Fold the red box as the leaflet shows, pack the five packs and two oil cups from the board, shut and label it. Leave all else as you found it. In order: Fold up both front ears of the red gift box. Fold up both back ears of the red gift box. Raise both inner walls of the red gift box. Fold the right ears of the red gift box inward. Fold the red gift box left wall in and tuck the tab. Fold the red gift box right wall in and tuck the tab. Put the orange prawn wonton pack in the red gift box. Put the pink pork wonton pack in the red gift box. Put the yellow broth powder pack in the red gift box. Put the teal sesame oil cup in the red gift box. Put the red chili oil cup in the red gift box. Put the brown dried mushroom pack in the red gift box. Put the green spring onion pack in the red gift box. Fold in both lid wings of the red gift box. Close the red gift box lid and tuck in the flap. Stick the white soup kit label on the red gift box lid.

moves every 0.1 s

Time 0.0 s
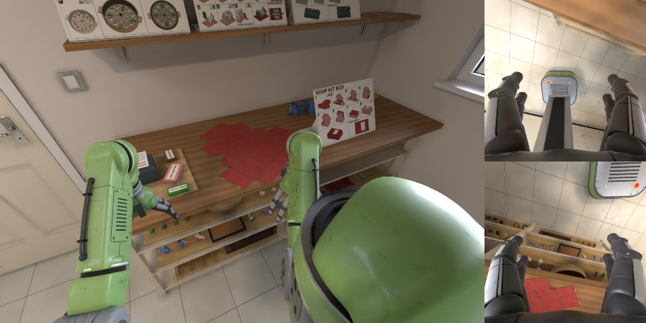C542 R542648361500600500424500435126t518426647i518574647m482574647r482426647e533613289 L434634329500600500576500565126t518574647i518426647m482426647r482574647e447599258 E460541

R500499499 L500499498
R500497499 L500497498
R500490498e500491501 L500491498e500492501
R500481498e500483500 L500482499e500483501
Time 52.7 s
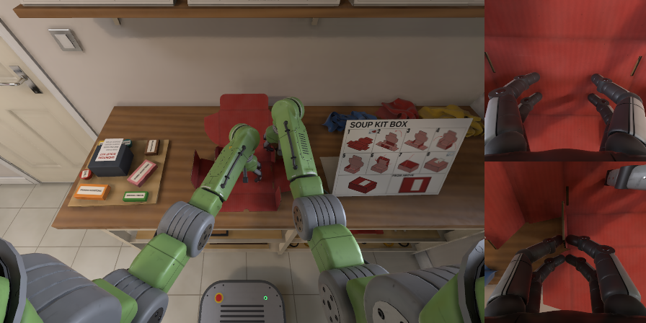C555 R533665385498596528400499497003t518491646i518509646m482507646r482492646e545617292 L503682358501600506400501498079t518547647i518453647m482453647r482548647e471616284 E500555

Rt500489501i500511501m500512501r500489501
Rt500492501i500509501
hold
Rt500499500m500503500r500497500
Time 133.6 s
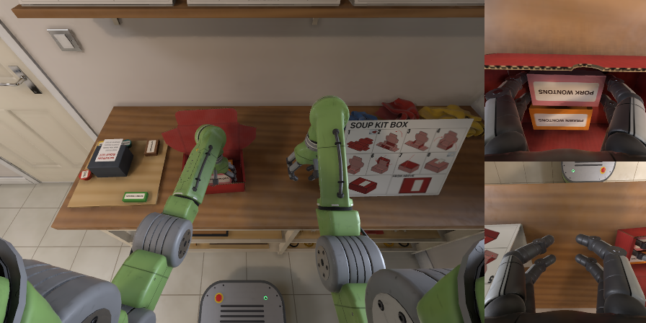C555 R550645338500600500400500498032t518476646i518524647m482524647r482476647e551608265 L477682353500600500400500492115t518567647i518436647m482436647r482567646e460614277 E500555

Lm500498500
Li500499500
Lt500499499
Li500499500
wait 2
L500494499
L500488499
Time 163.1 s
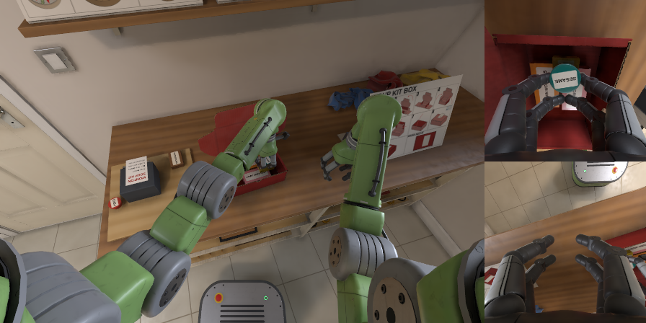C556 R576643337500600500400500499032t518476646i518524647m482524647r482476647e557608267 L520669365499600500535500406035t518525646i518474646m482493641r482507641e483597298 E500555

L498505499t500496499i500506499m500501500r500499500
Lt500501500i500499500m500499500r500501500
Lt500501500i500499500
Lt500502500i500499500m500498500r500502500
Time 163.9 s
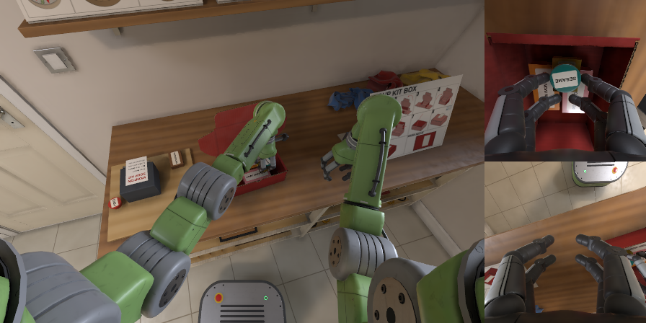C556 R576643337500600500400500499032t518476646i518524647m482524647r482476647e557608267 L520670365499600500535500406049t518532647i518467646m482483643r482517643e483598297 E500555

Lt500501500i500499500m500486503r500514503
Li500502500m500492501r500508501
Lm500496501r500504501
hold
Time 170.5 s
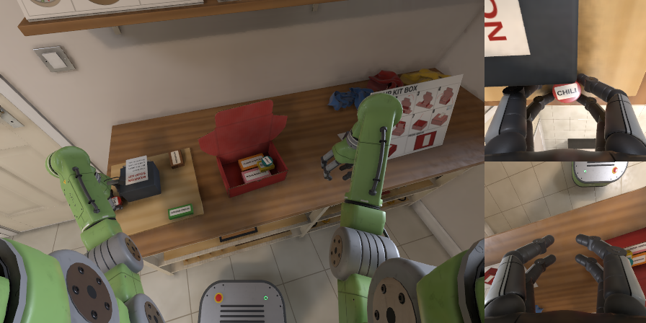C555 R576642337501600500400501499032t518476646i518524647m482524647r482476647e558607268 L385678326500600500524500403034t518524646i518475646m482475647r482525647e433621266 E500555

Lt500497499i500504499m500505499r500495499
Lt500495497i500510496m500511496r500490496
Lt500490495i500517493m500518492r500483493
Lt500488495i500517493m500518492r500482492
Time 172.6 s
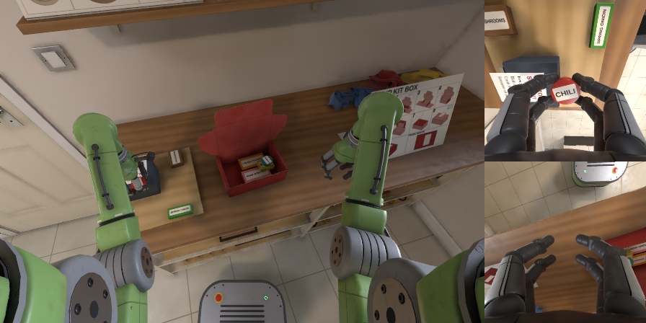C555 R576641337501600500400501499032t518476646i518524647m482524647r482476647e558606268 L417650330499600500527501404019t519517645i518483645m482483645r482517645e444611261 E500555

L566500505500498499500
L566501505
L565501505499498499500
L566501508
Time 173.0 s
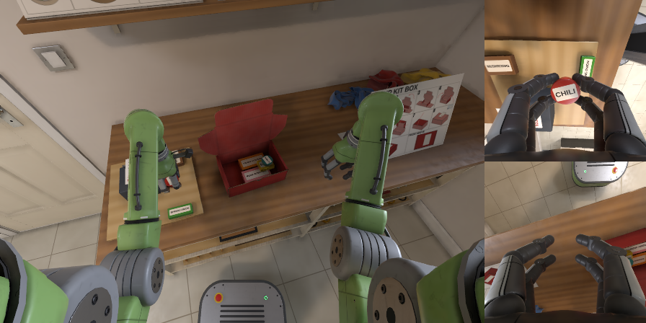C555 R576641337501600500400501499032t518476646i518524647m482524647r482476647e558606268 L443650333498600500530501405019t519517645i518483645m482483645r482517645e451610259 E500555

L565501511500498498500
L563502517501498498500
L560503523500498499500
L559504527500498499500
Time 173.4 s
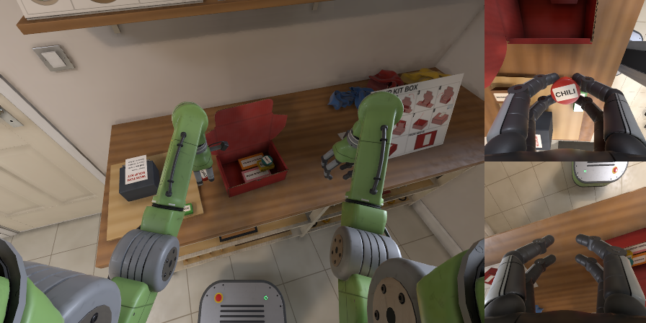C555 R576641337501600500400501499032t518476646i518524647m482524647r482476647e557606268 L472651341499600499532500405019t519517645i518483645m482483645r482517645e456607266 E500555

L558504529501498499500
L553508527501498499500i501514494m501514495r501484493
L544511523501498499500
L530513515
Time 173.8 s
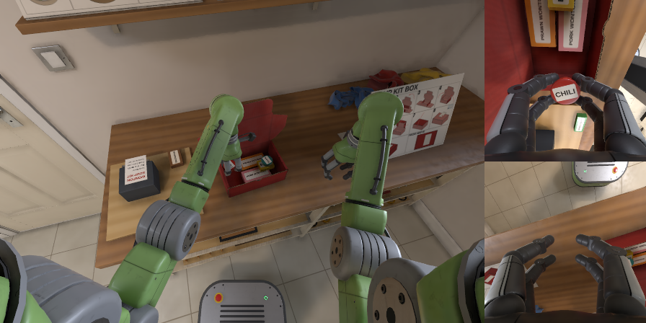C556 R576641337501600500400501499032t518476646i518524647m482524647r482476647e557606267 L491655352499600499535499406019t519517645i518483645m482483645r482517645e465605279 E500555

L517511508i501514495m501514495r501485494
L506507502
hold
hold
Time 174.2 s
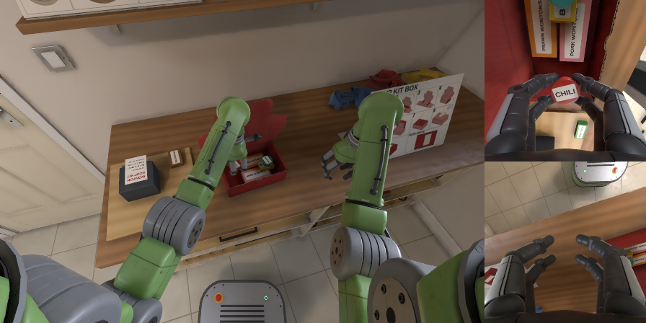C555 R576641337500600500400500499032t518476646i518524647m482524647r482476647e557606267 L494657353499600500535500406019t519517645i518483645m482483645r482517645e467606282 E500555

L500500499
L500501500t499490497i501515495m501514495r501485494
L497506501i501515495m501514495r501485494
L493511502i501515495m501514495r501485494
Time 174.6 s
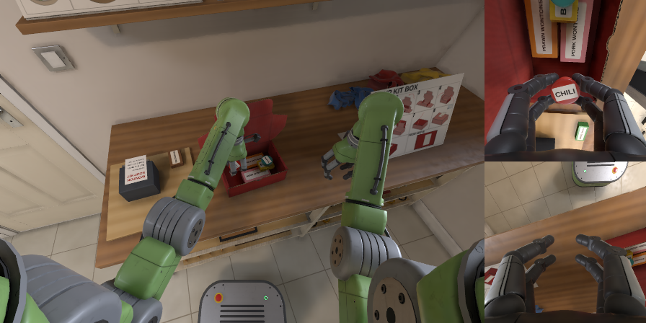C555 R576641337500600500400500499032t518476646i518524647m482524647r482476647e557606267 L493659354499600500535500406019t519517645i518482645m482483645r482517645e467606282 E500555

L490520503500501500500t499490496i501515494m501514495r501485494
L489526504i501515494m501514495r501485494
L491529503i501515494m501514495r501485494
L495529501i501515494m501514495r501485494
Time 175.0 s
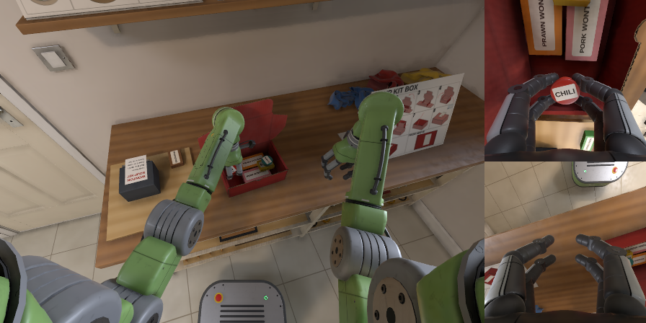C555 R576641337500600500400500499032t518476646i518524647m482524647r482476647e557606267 L490670355499600499534500406019t519517645i518482645m482483645r482517645e466611282 E500555

L499527499i501515494m501514495r501485494
L500523499i501515494m501514495r501485494
L500515499i501515494m501514495r501485494
L499509499t499493497i501511496m501511496r501488496
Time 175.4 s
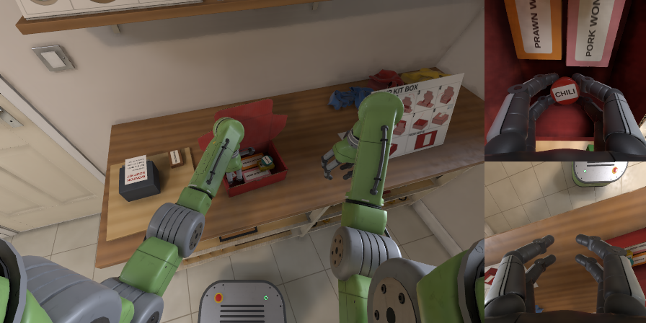C555 R576641337500600500400500499032t518476646i518524647m482524647r482476647e557606267 L490678355499600500534500406019t519517645i518482645m482483645r482517645e466614282 E500555

Lt500497499i500504499m500504499r500496499
Lt500501500i500499500m500499500r500501500
L500499499t500501500i500499500m500499500r500501500
Lt500502500i500499500m500499500r500501500
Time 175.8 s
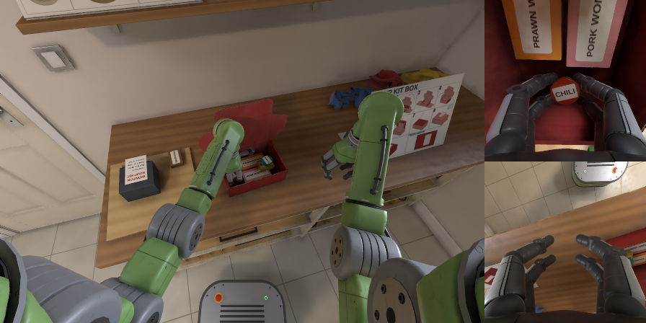C555 R576641337500600500400500499032t518476646i518524647m482524647r482476647e557606267 L490679355499600500534500406023t519519646i518480646m482481646r482519646e466615282 E500555

Lt500502500i500498500m500498500r500502500
Lt500506500i500494500m500494500r500506500
Lt500506500i500493500m500493500r500507500
Lt499505501i500495501m500495501r500505501
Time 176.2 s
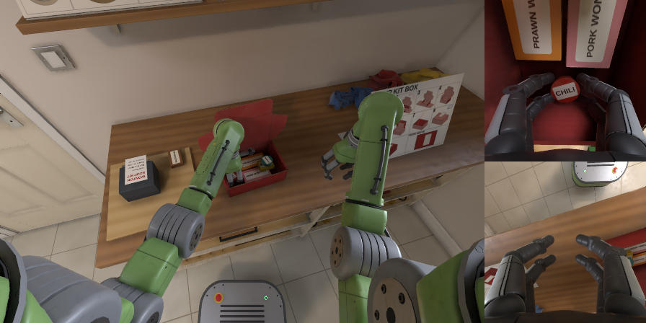C555 R576641337500600500400500499032t518476646i518524647m482524647r482476647e557606267 L490679355499600500534500406035t519525646i518475646m482475646r482525646e466615282 E500555

Lm500497501
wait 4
L498499498
hold
hold
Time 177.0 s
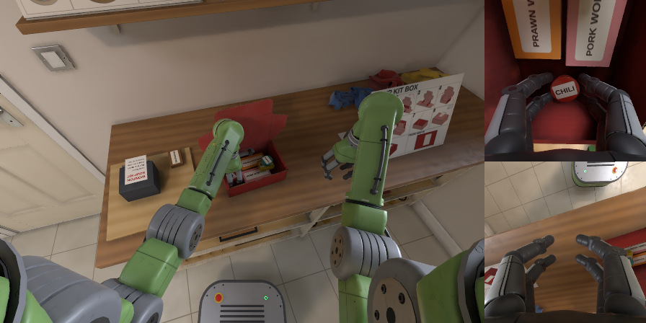C555 R576641337500600500400500499032t518476646i518524647m482524647r482476647e557606267 L490679355499600500534500406038t518527647i518473647m482473647r482527647e465615282 E500555

Lr500501500
hold
L500499499
L500494499
L499488499
L499478499
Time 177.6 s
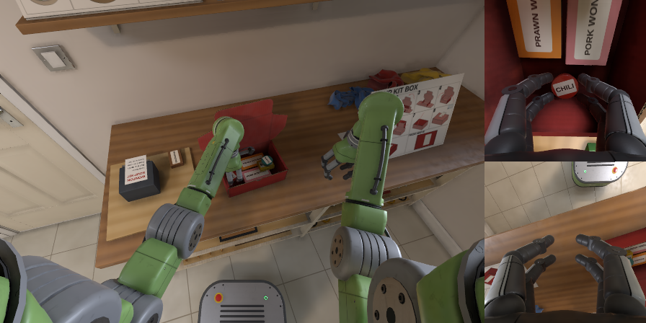C555 R576641337500600500400500499032t518476646i518524647m482524647r482476647e557606267 L490676355499600500534500406038t518527647i518473647m482473647r482527647e465614282 E500555

L499471499
L501465497
L500465495500501500500t500503500i500497500m500497500r500502500
L498466492500504500500t500508500i500492500m500491500r500508500
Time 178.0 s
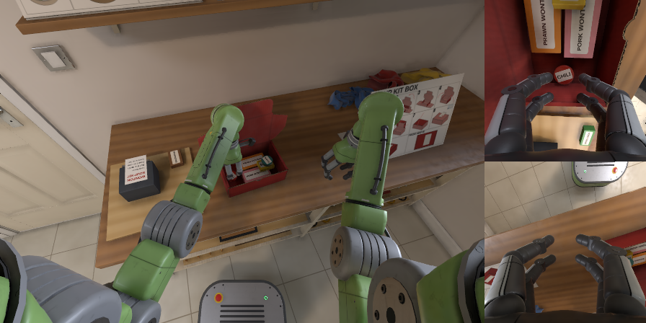C555 R576641337500600500400500499032t518476646i518524647m482524647r482476647e557606267 L490662354500600501533501406041t518529647i518472647m482472647r482529647e465609281 E500555

L495472487500508500500t500512500i500488500m500488500r500512500
L488480482499516500500
L479489479499524500500
L472495477499530500500r500502500
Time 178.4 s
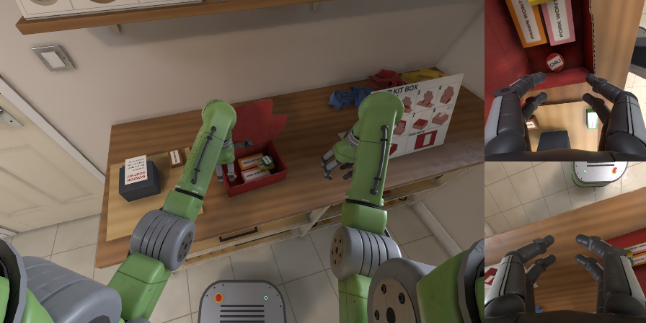C555 R576641337500600500400500499032t518476646i518524647m482524647r482476647e557606267 L484655347500600501508501400062t518539647i518461647m482461647r482539647e463607275 E500555

L469499475499534500500e486512478
L468500474499535501500
L468500474499535501500
L468500475499536501500
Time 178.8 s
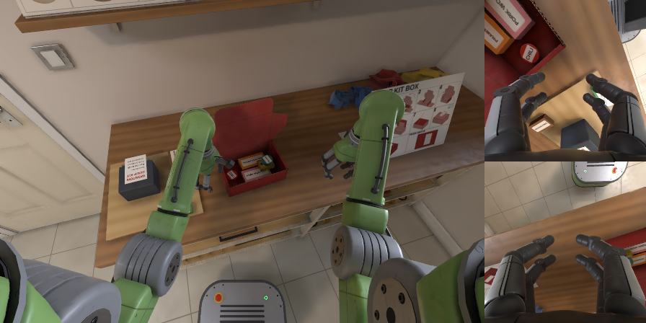C555 R576640337500600500400500499032t518476646i518524647m482524647r482476647e558605267 L472654337500600501461501408063t518540647i518461647m482461647r482539647e457611265 E500555

L468501476499536500500
L469501481499533500500
L469500490499530501500
L468500509499525501500
